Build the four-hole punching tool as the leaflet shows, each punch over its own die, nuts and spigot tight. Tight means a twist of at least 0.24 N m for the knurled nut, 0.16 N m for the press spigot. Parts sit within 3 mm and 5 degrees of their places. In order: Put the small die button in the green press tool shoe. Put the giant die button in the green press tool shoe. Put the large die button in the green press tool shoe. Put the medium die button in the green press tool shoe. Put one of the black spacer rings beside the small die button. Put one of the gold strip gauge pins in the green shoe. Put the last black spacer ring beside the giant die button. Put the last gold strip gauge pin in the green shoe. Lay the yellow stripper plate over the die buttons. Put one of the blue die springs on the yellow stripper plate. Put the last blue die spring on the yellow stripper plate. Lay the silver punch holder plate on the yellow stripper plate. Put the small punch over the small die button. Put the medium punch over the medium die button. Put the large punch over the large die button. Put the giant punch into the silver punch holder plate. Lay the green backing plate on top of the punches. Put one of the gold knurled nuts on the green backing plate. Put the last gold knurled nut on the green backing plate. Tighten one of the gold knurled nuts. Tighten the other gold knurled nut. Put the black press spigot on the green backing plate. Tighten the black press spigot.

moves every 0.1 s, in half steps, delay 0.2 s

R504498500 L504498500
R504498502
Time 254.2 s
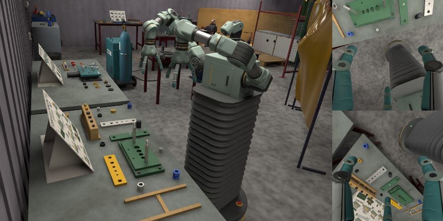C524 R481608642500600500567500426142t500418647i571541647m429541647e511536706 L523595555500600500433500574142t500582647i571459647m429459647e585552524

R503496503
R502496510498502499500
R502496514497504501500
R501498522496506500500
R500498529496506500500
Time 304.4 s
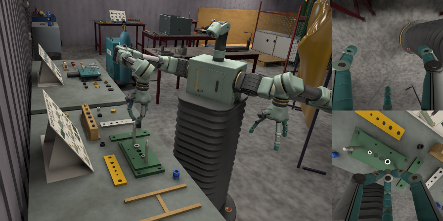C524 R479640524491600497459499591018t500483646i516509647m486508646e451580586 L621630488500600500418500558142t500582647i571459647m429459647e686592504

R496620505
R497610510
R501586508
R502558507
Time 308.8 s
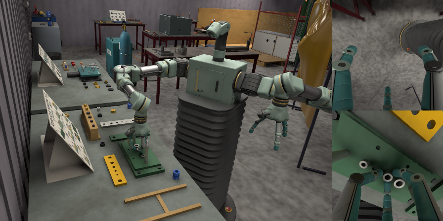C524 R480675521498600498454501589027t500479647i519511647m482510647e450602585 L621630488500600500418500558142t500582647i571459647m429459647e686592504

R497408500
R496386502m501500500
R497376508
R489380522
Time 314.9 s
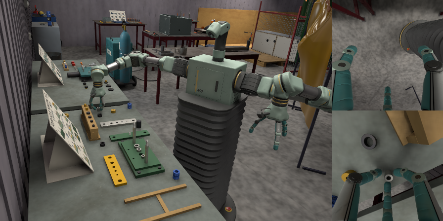C524 R401680646500600500422500562029t500477647i520512647m480511647e458604684 L620630488500600500418500558142t500582647i571459647m429459647e686592503

Rt500505500i495497500m505497500
Rt500505500i499499500m501500500
Rt500505500i500500499
Rt500502498i494497497m506497497
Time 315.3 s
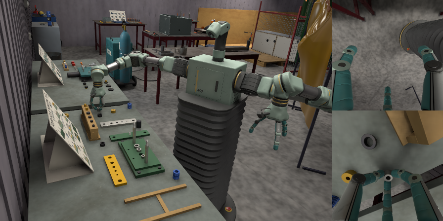C524 R401680646500600500422500562018t500484647i515509648m485508648e458604684 L620630488500600500418500558142t500582647i571459647m429459647e686592503

Rt500505497i489494495m511494495
Rt500508495i484491492m515491492
Ri485493493m515492492
hold
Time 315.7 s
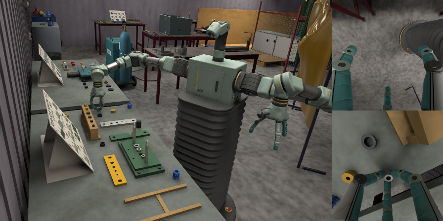C524 R401680646500600500422500562016t500485646i515508647m485508647e458604684 L620630488500600500418500558142t500582647i571459647m429459647e686592503

hold
R503482500
R504464498i486494493m515494492
R510436490
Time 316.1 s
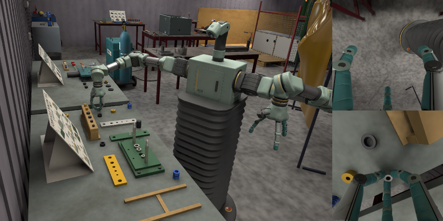C524 R401680646500600500422500562015t500486646i514507647m485507647e458604684 L620630488500600500418500558142t500582647i571459647m429459647e686592503

R520418477
R537414448
R553426420502498501500
R564446403
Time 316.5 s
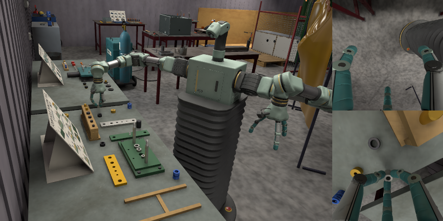C524 R403669643500600499421500562015t500486646i514507647m485507647e459603686 L620630488500600500418500558142t500582647i571459647m429459647e686592503

R567464398
R567472395499500502500i485495493m515494493
R569472392
R571470393497498500500
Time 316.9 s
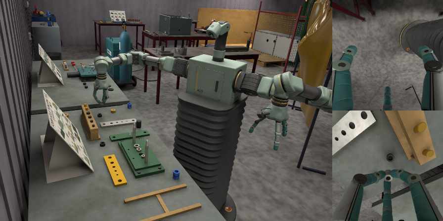C524 R413660626499600500421499561015t500486646i514507647m485507647e456601681 L620630488500600500418500558142t500582647i571459647m429459647e686592503

R572468394499498502500
R572468394e465470433
R572468394498498503500e462462424 Le499494502
R572470394
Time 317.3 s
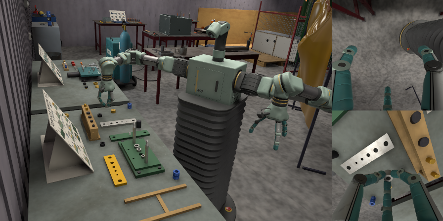C524 R426656607497600500420498561015t500486646i514508647m485508647e450597672 L620630488500600500418500558142t500582647i571459647m429459647e686592503

R574472395
R576472397499498502500
R574468398498498503500e474460398
R570466397
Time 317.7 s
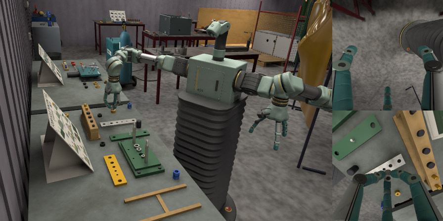C524 R438651587496600499420497560015t500486646i514508647m485508647e444590656 L621630488500600500418500558142t500582647i571459647m429459647e686591504

R566466397498498503500
R565466394
R568470393498498503500
R570472395
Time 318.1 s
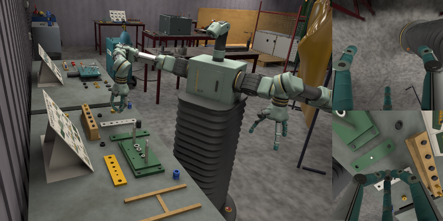C524 R450645568493600498419496559015t500486646i514508647m485508647e441583636 L621630488500600500418500558142t500582647i571459647m429459647e686592504

R571474396
R570472395497498500500
R568470393496498502500t500507497i485495493m516495492
R566470392498498503500
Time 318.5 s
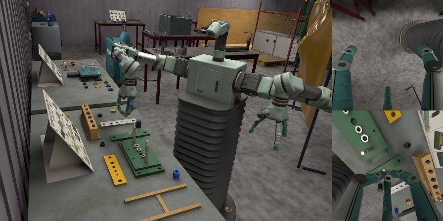C524 R463641549492600498419495559015t500486646i514508647m485507647e442578613 L621630488500600500418500558142t500582647i571459647m429459647e686592504

R566472392
R566482392
R566496397497498500500
R557534418
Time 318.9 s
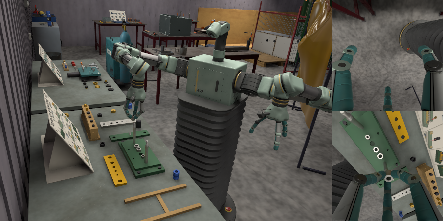C524 R474636529491600497419494558015t500486646i514508647m485508647e450574592 L621630488500600500418500558142t500582647i571459647m429459647e686592504

R544572445
R522604474
R506616492
R498616503
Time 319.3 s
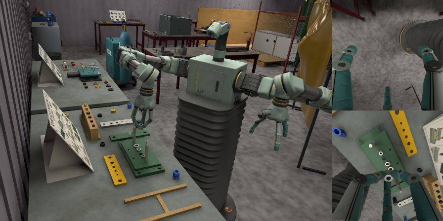C524 R484644515490599497418494557015t500486646i514509647m485508647e456581578 L621630488500600500418500558142t500582647i571459647m429459647e686592504

R498610506
R498588506499500502500
R500564503
R499534502
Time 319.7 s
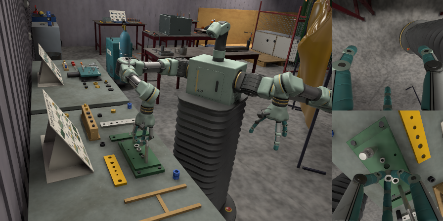C524 R484665514491599496418494557015t500486646i514509647m485508647e455594577 L621630488500600500418500558142t500582647i571459647m429459647e686592504

hold
hold
hold
Rt500506498m517495492
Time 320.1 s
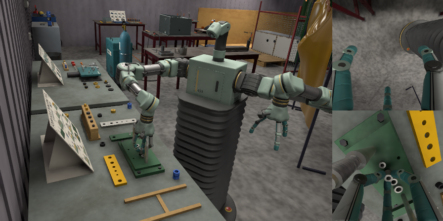C524 R484671514490599496418494557015t500486646i514509647m485508647e455596576 L621630488500600500418500558142t500582647i571459647m429459647e686592504

hold
hold
hold
hold
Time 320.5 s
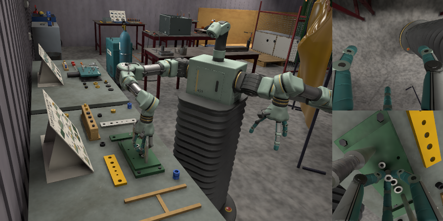C524 R484671514490599496418494557015t500486646i514509647m485508647e455596576 L621630488500600500418500558142t500582647i571459647m429459647e686592504

hold
R499498504
R498498506
hold
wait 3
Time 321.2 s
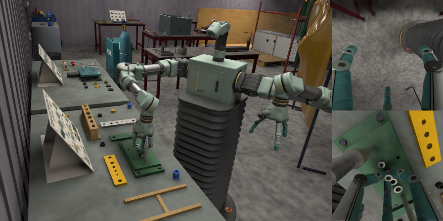C524 R484671514490599496418494557015t500486646i514509647m485508647e455596577 L621630488500600500418500558142t500582647i571459647m429459647e686592504

R502502501504500505500
R503506500506500512500
R504508498506502512500
R502508501
R502504504
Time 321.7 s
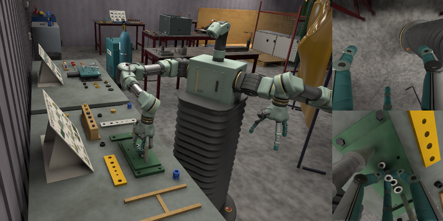C524 R484672514485599499419488557015t500486646i514509647m485508647e457596573 L621630488500600500418500558142t500582647i571459647m429459647e686592504

R504502508
R505502506501500498500
R504502505502500497500
R500500503504500491500t500505497i484495492m517495492
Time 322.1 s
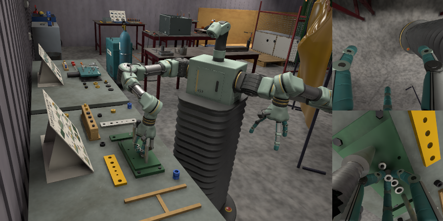C524 R484673514484599499419487558015t500486646i514508647m486508647e458596573 L621630488500600500418500558142t500582647i571459647m429459647e686592504

R496500502506500485500
R492500501508500483500
R492502501508500483500
R494500501504500488500
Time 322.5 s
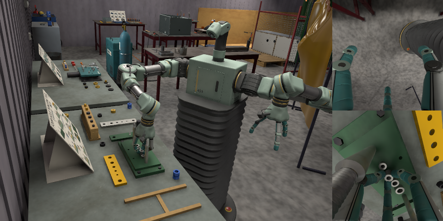C524 R484674514491600503419491557015t500486646i515509647m486508647e457598573 L621630488500600500418500558142t500582647i571459647m429459647e686592504

hold
hold
hold
R498496503500498500500t500503499i490497496m510497496
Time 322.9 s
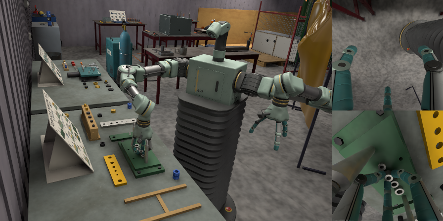C524 R484674514497600505418494557015t500486646i515509647m486508647e457599574 L621630488500600500418500558142t500582647i571459647m429459647e686592504

R498496503500494500500t500501500i498499500m502499500
R499496502500494500500t500499500i501501500m499501500
R500496500500494500500t500497500i502501500m498501500
R502496501500494500500i502502499m498502499
R500494503500494500500m499501499
